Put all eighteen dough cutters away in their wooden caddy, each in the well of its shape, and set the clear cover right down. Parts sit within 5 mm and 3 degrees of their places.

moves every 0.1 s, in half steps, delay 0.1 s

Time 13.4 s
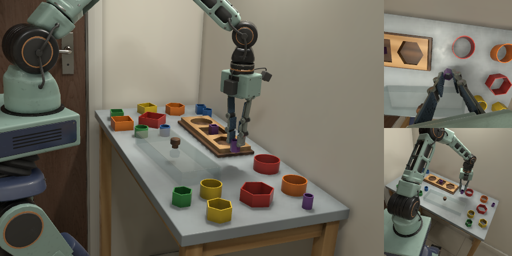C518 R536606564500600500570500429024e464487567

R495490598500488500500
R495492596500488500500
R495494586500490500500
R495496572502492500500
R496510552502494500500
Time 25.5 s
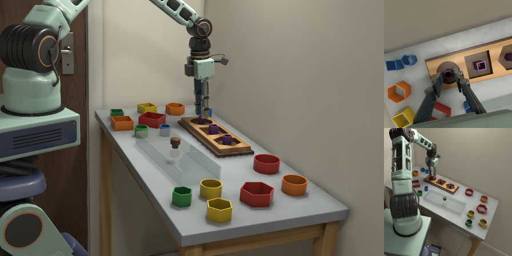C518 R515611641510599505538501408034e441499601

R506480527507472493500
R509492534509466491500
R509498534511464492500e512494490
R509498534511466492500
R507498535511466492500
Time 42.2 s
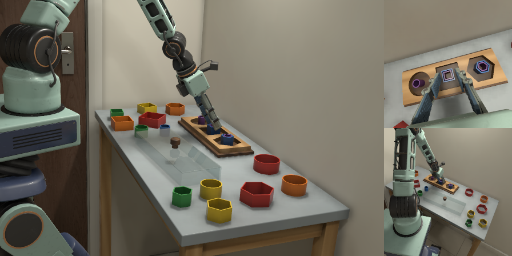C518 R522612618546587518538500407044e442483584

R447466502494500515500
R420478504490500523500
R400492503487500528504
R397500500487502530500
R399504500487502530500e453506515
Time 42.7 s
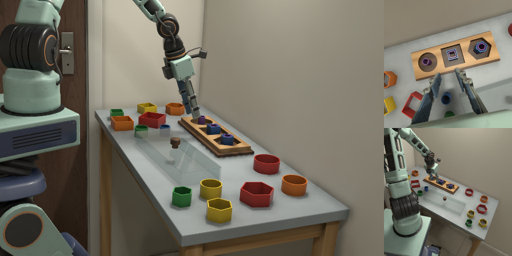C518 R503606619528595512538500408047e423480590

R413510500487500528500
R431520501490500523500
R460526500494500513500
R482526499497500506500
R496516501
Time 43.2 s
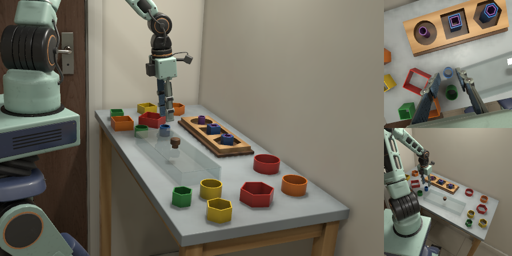C518 R485610619511599504538500407048e416482593

R500506500
hold
hold
R500512500
R500524500
R500530500
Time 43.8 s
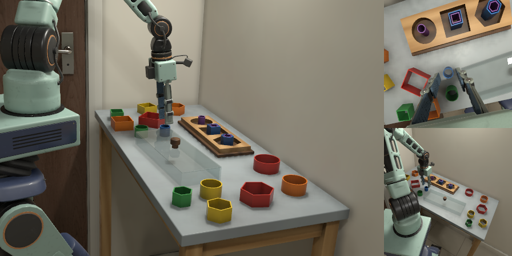C518 R485612619510599504538500407048e417483594

R500530500
R498522500
R500512500
R500504500
hold
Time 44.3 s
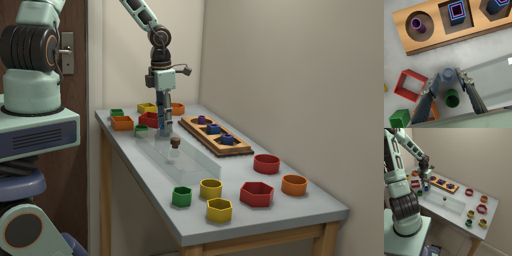C518 R485618619510599504538500407048e420486597

hold
R500500500500500500482
hold
R500502500
hold
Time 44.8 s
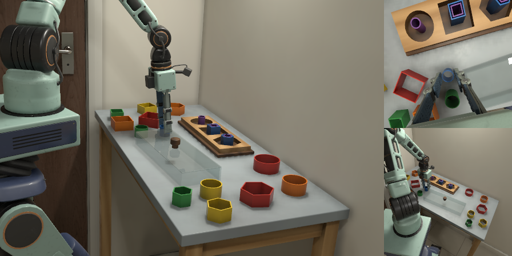C518 R485619619510599504538500407033e420486597

hold
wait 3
R500484500
R504466503
R516452513
R534450526e495500503
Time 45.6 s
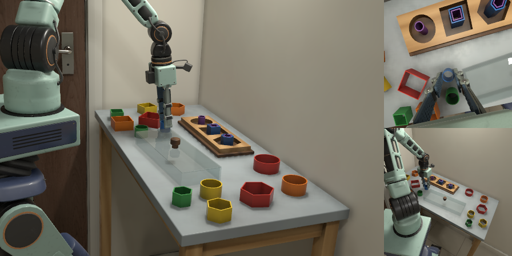C518 R485614619510599504538500407033e419484595

R556458541e511518518
R569470551e530532525
R576474557e541538525
R574474554e543538523
R567478551e544536519
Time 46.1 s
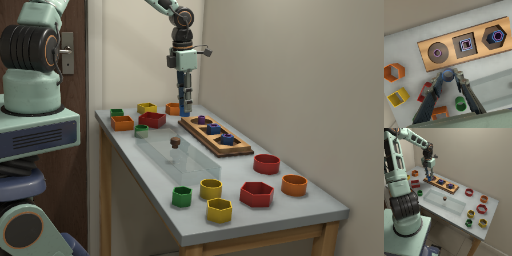C518 R502603632509600503538499407033e424490600

R558484544e540534514
R542500531e530530513
R527514520
R515518510
R505514505
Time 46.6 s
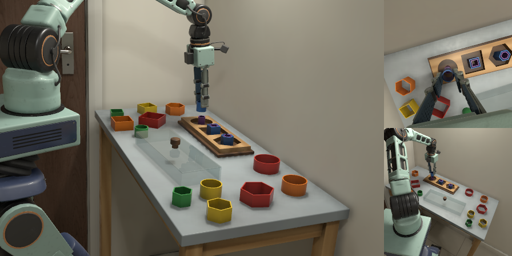C518 R514603641510599503538500407033e433499604

R500510502
R500504500
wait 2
R500500500
R500502500
R502504500
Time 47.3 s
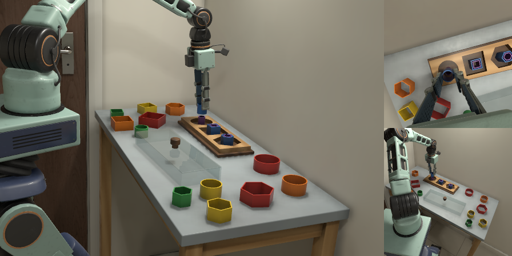C518 R515604641510599504538500407033e434501605

R502510500
R502518500
R500528500
R500534500
R500534500
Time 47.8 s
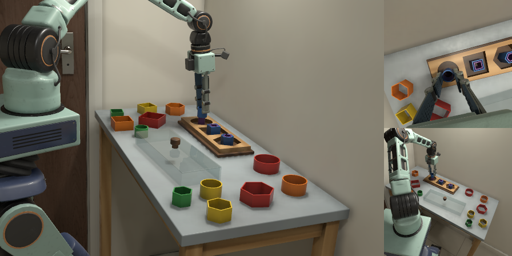C518 R515608641510599504538500407033e435503606

R500526500
R498520500
R500512500
R500506500500500500510
hold
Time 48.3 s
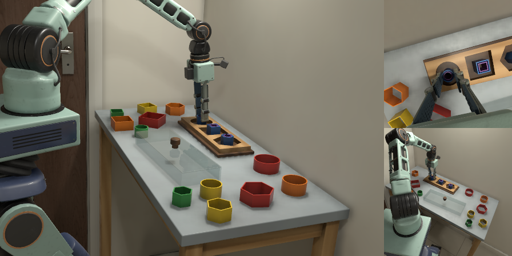C518 R515615642510599504538500407033e437506607

hold
hold
hold
hold
R500482500
R494462501
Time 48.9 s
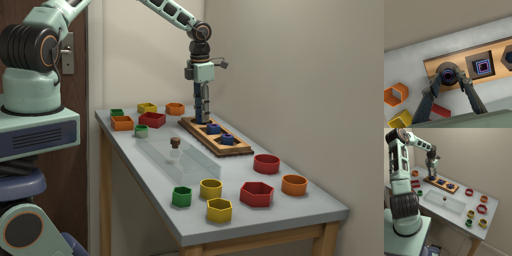C518 R515615642510599504538500407043e437506607

R471456506500502500500
R442464509500504502500e452472498
R417480515497504504500
R402494519497504504514
R396500520499504506500
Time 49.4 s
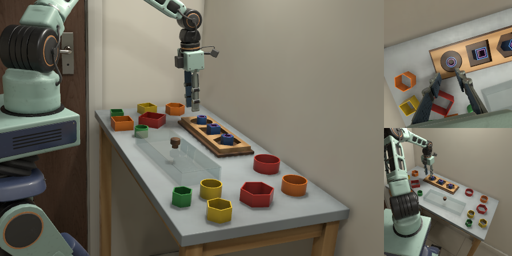C518 R503606643509600503536500407043e427498605

R394500518499504506500
R394498518497506506500
R394498520497506506500e434488496
R396500520497504506500e434490494
R396500518497504506500e441490491
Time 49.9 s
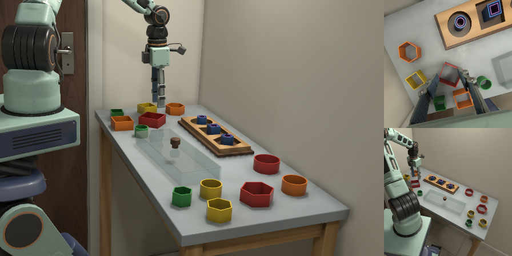C518 R474606649505600502531500405057e409492603

R394500520499506506500e443490487
R396500518499506506500
R408508516
R431518513497502504500
R460524508
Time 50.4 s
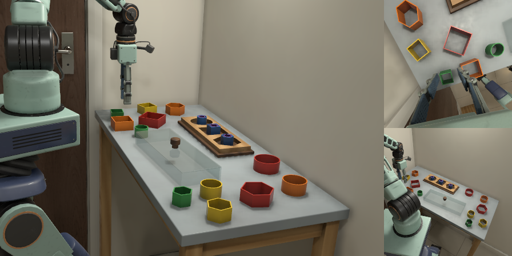C518 R446607653501600501527500404057e393490600

R484524501500502502500
R496516499
hold
hold
hold
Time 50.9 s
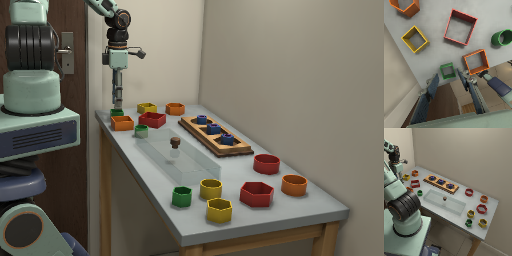C518 R441611654500600500526500403057e391492601

R500512500
R500524498
R500530498
R500530500
R500522500
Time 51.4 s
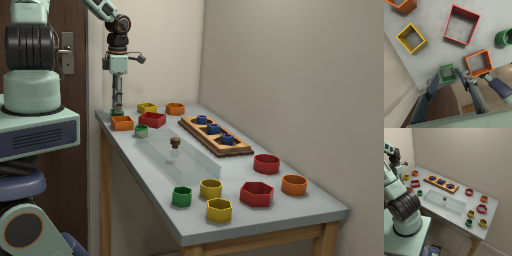C518 R441616654500600500526500403057e392494603

R500512500
hold
hold
R500500500500500500483
hold
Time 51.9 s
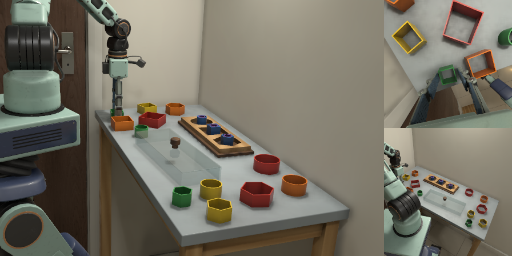C518 R441619654500600500526500403057e392495604

hold
hold
hold
hold
R500482500500500500497e493494493
R504460499e492482485
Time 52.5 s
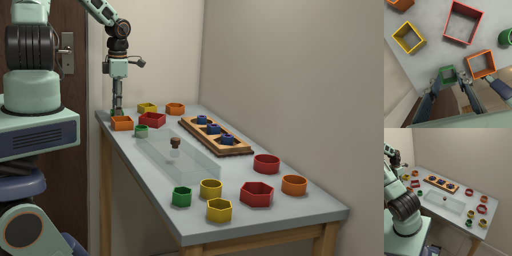C518 R441618654500600500526500403043e392495604

R520444491500498500500e503472478
R543440483e518470478
R569458470500498500500e536478488
R591476462500496500500e551486496
R602486457500496500500e559494501
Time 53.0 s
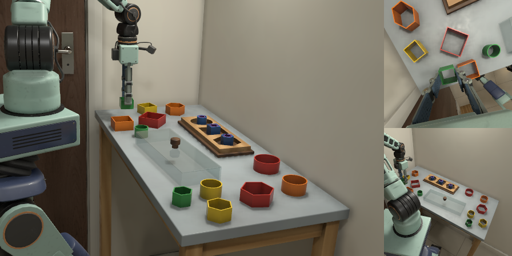C518 R452606649500600500528500404042e396489600

R602490457500496500500e560500503
R600492459500496500500e560502503
R602492457498496500500
R600492457498496498500
R600492457500496498500
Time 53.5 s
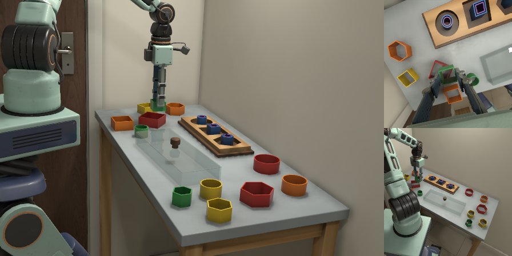C518 R480603638500600500531500405042e413489600

R600492457500496500500
R602492455500496500500e567518498
R600492457500496498500e565522498
R600490457500496498500e568522494
R591494462500496498500
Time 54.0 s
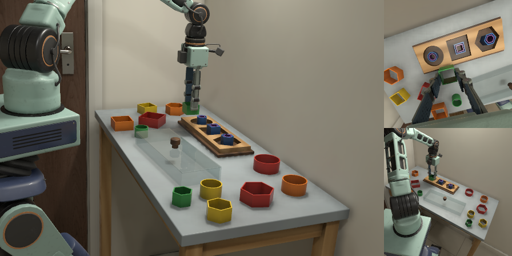C518 R508601626500600500535500406042e431493600

R578498468
R556510476500498498500
R535520485
R517522493
R507516497
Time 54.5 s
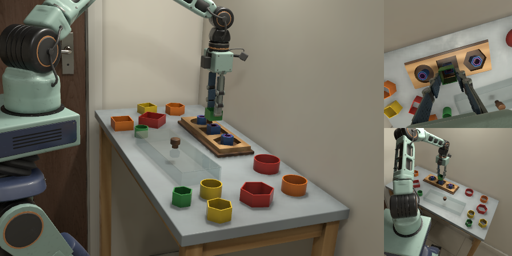C518 R524603619500600500537500407042e445499598

R500508500
R500504500
R500502500
hold
hold
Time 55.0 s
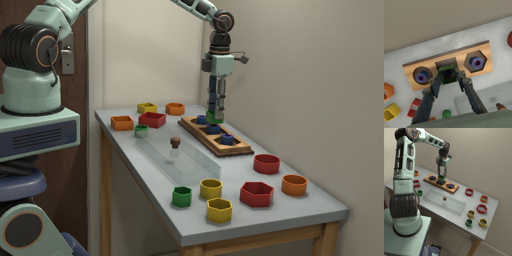C518 R524605619500600500537500407042e446500598

hold
R500504500
R500510500500498500500
R500520500
R500528500
R500534500
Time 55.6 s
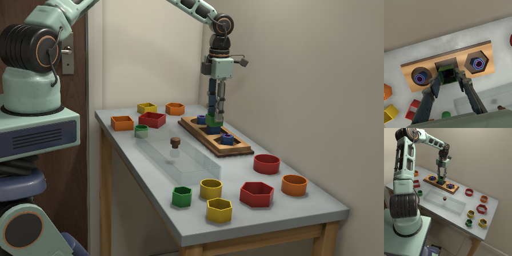C518 R524608619500600500538500408042e447501599

R500534500
R500528500
R500518500
R500510500
R500506500500500500511
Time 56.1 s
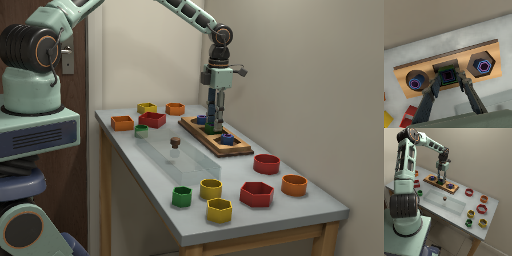C518 R524615619500600500538500407042e449504600

hold
hold
hold
hold
hold
R500482500e492494501
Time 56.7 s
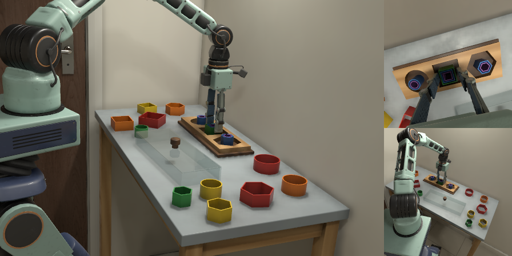C518 R524616619500600500538500407054e449504600

R499462496e486484496
R494454475e486468486
R490456448e486456475
R486468423e487452470
R483480404500500500504e489452464
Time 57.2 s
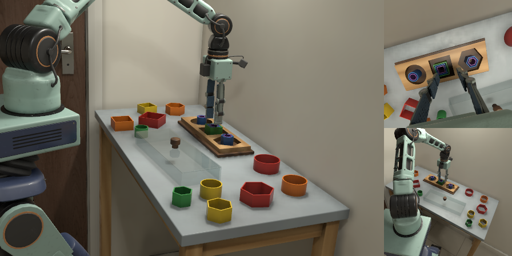C518 R523606611501600500538500408054e446498597

R480486398e492454462
R480488396e494458461
R480488396498498502500e498462459
R480488396e499466457
R480488398e499468457
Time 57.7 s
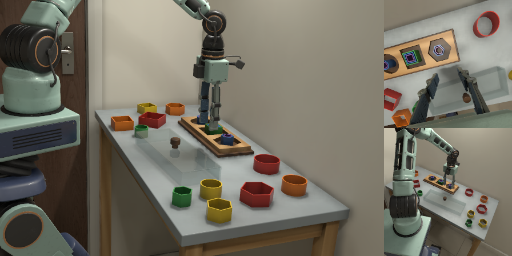C518 R517602583501600501539501408058e444485586

R480490396e501470458
R480494396e505474458
R480500396e509480459
R480504396e512484459
R480506394e516486460
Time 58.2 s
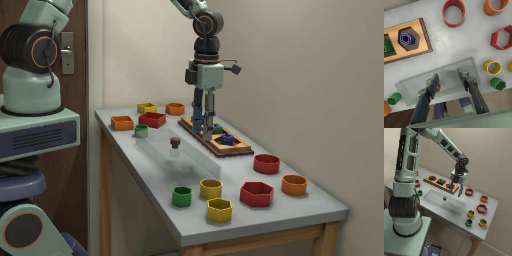C518 R512601555500600501539501408058e444477574

R480510398498498502500e520490461
R480510398e523494459
R480510398e525498459
R480510396e527500458
R482510398e527502456
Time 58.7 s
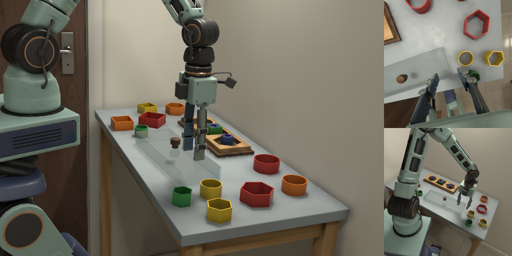C518 R506603526500600501540501408058e450475561

R479512400e530504454
R481518412e531510458
R486526433e532514467
R492528462e527514480
R496524485e520512491
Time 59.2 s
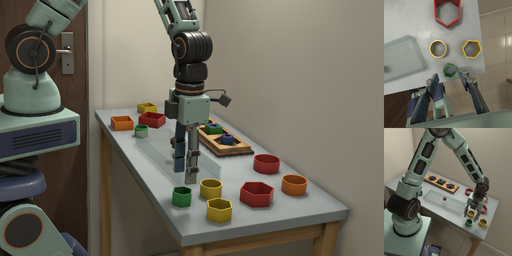C518 R502609503500600501540501408058e459476549

R499516496e511508498
R502506500500498500500e504504501
hold
hold
hold
R500510502
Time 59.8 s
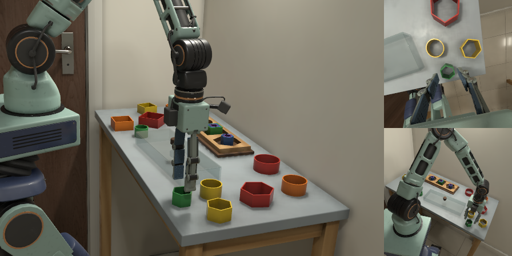C518 R502611503500600500541501409058e462478548

R499522504
R500528502
R500528500
R500520500
R500512500
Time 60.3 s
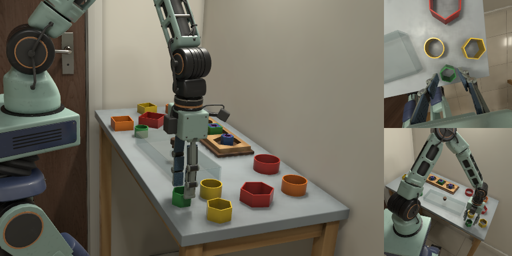C518 R502617503500600500540501409058e465481547

R500504500
hold
hold
R500500500500500500482
hold
R500502500
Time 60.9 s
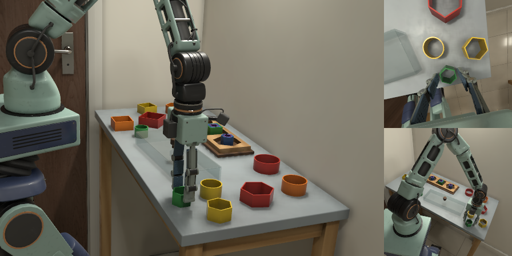C518 R502618503500600500540500409057e466481547

hold
hold
hold
R502482502
R501462504500498500500
R505444519500496500500
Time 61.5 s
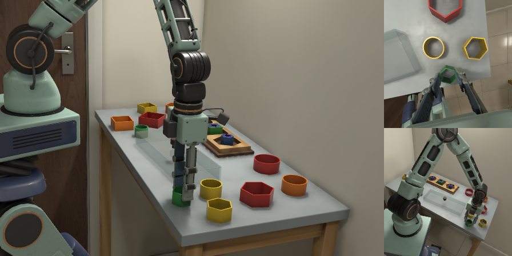C518 R502617503500600500540501409043e465481547

R514440539500494500500
R524450565500490500500e459482542
R531468586500488500500
R535482599500486502500
R535492601500484502500
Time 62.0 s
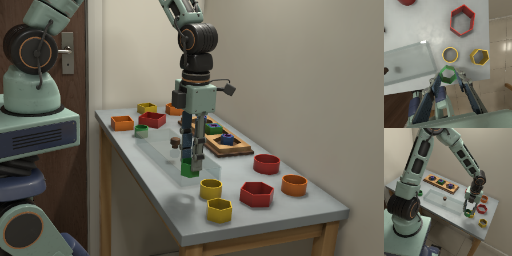C518 R506604517500600500547500412043e454475555

R533496600500484500500
R535496601502486498500
R535494601502486498500e496514540
R535494601502484500500
R535496601502484500500
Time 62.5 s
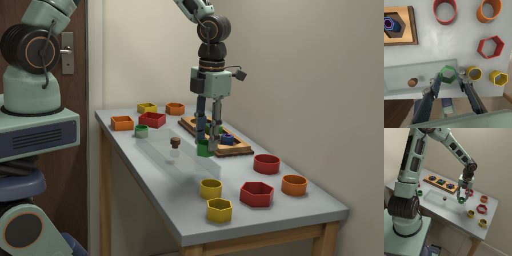C518 R516602544500600500559500419043e451477567

R535496599502486500500
R535496601502486498500
R535494601500484498500
R533494598500484500500e506530537
R533496598502486500500e510534538
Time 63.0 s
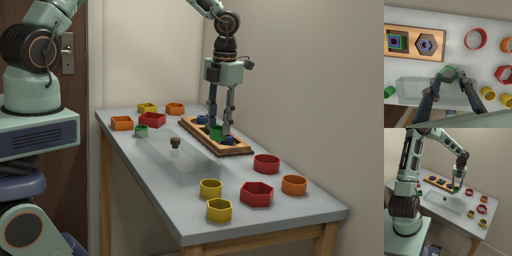C518 R525600571499600500570500429043e452483577

R532498590502486498500e511532530
R528500577502488498500e512530524
R520512554502492500500
R511522532502494500500
R505522517
